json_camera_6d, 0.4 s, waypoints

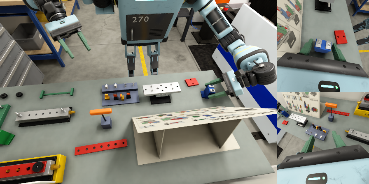R -229 -160 518, 50 84 22, -75 54 -39, 60. L 351 -7 653, -76 33 56, 8 -81 58, 63. Base. Camera 566, 2 -57 -82
{"right": {"position": [-0.229, -0.160, 0.518], "rotation": [0.445, -0.029, -0.895, -0.745, 0.543, -0.388], "gripper": 0.060}, "left": {"position": [0.351, -0.007, 0.653], "rotation": [-0.643, -0.482, -0.595, 0.076, -0.813, 0.577], "gripper": 0.063}, "base": [0.000, 0.000, 0.000]}

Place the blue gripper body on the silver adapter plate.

{"right": {"position": [-0.229, -0.160, 0.518], "rotation": [0.445, -0.029, -0.895, -0.745, 0.543, -0.388], "gripper": 0.060}, "left": {"position": [0.351, -0.007, 0.653], "rotation": [-0.643, -0.482, -0.596, 0.075, -0.813, 0.577], "gripper": 0.035}, "base": [0.000, 0.000, 0.000]}
